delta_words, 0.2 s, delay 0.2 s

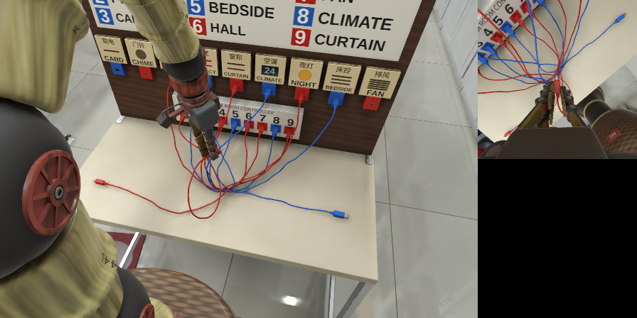R -77 621 586, 11 99 7, 60 -1 -80, 12. Camera 820, -1 74 67, 100 1 0

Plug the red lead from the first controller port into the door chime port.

R left 90 up 19 away 49 ccw 11 close 12
